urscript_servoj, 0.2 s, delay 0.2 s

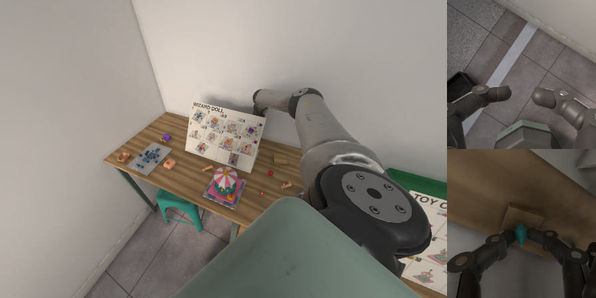R joints 88 55 -122 45 -54 18 26, 581 -652 34, 15 -8 -99, 46 89 0, 10, tips 0 -15 145, 23 91 138, 0 12 147, -23 86 142. L joints 103 123 -120 127 -62 -39 -129, 275 597 72, 26 36 -89, 82 -58 1, 20, tips 0 20 129, 23 -103 129, 0 -18 130, -23 -103 129. Torso joints 749. Base. Head -38 46. Camera 116 -50 676, 55 -43 -72, -62 -79 0
servoj([1.5336, 0.9653, -2.1333, 0.7862, -0.9441, 0.3160, 0.4507]) # right
rq_move(236) # right
set_thumb([0.000, -0.015, 0.145]) # right
set_index([0.023, 0.091, 0.138]) # right
set_middle([0.000, 0.012, 0.147]) # right
set_ring([-0.023, 0.086, 0.142]) # right
servoj([1.7983, 2.1395, -2.0866, 2.2153, -1.0766, -0.6731, -2.2522]) # left
rq_move(214) # left
set_thumb([0.000, 0.020, 0.129]) # left
set_index([0.023, -0.103, 0.129]) # left
set_middle([0.000, -0.018, 0.130]) # left
set_ring([-0.023, -0.103, 0.129]) # left
set_torso([0.749])
set_base([0.000, 0.000, 0.0000])
set_head([-0.6635, 0.8021])

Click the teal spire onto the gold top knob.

servoj([1.6057, 0.9959, -2.1285, 0.8343, -1.0080, 0.2893, 0.4332]) # right
rq_move(255) # right
set_thumb([0.000, 0.011, 0.130]) # right
set_index([0.023, 0.080, 0.144]) # right
set_middle([0.000, -0.026, 0.121]) # right
set_ring([-0.023, 0.090, 0.139]) # right
rq_move(213) # left
set_thumb([0.000, 0.021, 0.129]) # left
set_index([0.023, -0.102, 0.130]) # left
set_base([0.000, 0.000, 0.0004])
set_head([-0.6606, 0.8024])
